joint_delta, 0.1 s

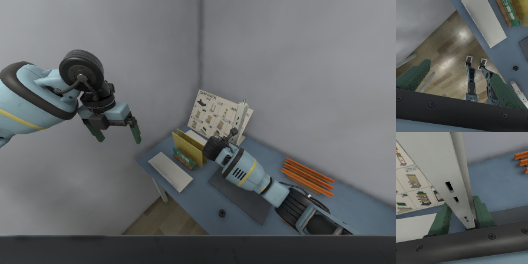R joints 51 12 -54 89 -17 -102 82, 563 -170 202, 61 -54 -59, -66 -75 0, 40. L joints 94 49 -64 112 -88 113 -119, 416 253 401, -1 4 -100, -3 -100 -4, 110. Torso joints 499. Base. Head 0 43. Camera 121 0 708, 73 0 -69, 0 -100 0

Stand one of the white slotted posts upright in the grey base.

R495499487500480501512460 B500500500
